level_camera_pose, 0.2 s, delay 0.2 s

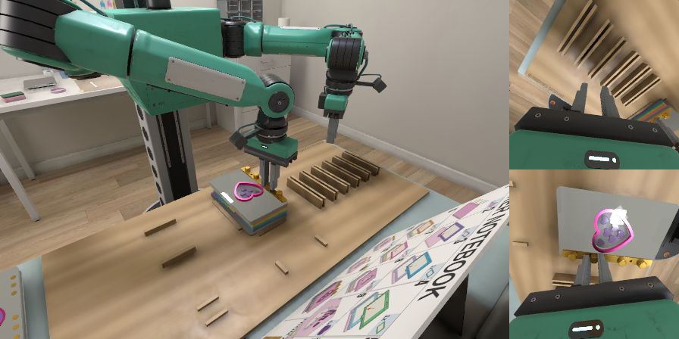R 33 376 518, 0 100 0, -81 0 59, 14. L 208 328 666, 0 100 -1, -38 -1 -93, 24. Base. Camera 449, 0 55 84, 100 0 0
R508594380500600500419500559014 L552582416500600499462499407024 B500500500

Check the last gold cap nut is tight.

R508593379500600500419500559024
